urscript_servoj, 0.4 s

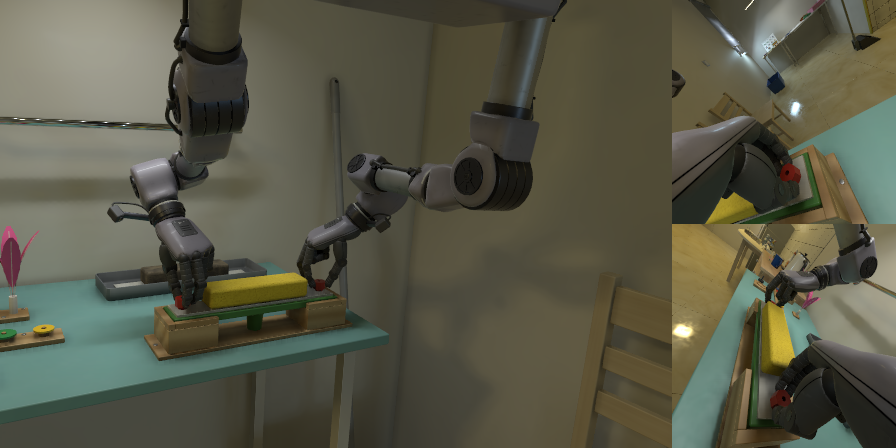R joints -2 -3 91 34 -70 -71, 415 -142 90, 8 4 -100, 45 89 7, 18, tips 12 31 124, 22 63 125, 5 64 126, -12 43 56, -28 40 51. L joints 34 -11 35 9 -107 -158, 418 136 90, -5 -7 -100, 97 24 -7, 17, tips 16 -30 124, 22 -65 125, 5 -60 125, -12 -43 56, -28 -40 51. Torso joints 631. Base. Camera -503 423 431, 82 -53 -20, -53 -85 7
servoj([-0.0355, -0.0606, 1.5952, 0.5915, -1.2239, -1.2469]) # right
rq_move(208) # right
set_thumb([0.012, 0.031, 0.124]) # right
set_index([0.022, 0.063, 0.125]) # right
set_middle([0.005, 0.064, 0.126]) # right
set_ring([-0.012, 0.043, 0.056]) # right
set_little([-0.028, 0.040, 0.051]) # right
servoj([0.5985, -0.2004, 0.6048, 0.1496, -1.8595, -2.7548]) # left
rq_move(209) # left
set_thumb([0.016, -0.030, 0.124]) # left
set_index([0.022, -0.065, 0.125]) # left
set_middle([0.005, -0.060, 0.125]) # left
set_ring([-0.012, -0.043, 0.056]) # left
set_little([-0.028, -0.040, 0.051]) # left
set_torso([0.631])
set_base([0.000, 0.000, 0.0000])

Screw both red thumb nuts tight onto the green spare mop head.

servoj([-0.0338, -0.0597, 1.5945, 0.5891, -1.2233, -1.2477]) # right
rq_move(194) # right
set_thumb([0.012, 0.027, 0.124]) # right
set_index([0.022, 0.066, 0.125]) # right
set_middle([0.005, 0.067, 0.126]) # right
set_ring([-0.012, 0.044, 0.056]) # right
set_little([-0.028, 0.040, 0.050]) # right
servoj([0.5975, -0.1991, 0.6065, 0.1452, -1.8631, -2.7583]) # left
rq_move(198) # left
set_thumb([0.017, -0.027, 0.124]) # left
set_index([0.022, -0.068, 0.126]) # left
set_middle([0.005, -0.063, 0.125]) # left
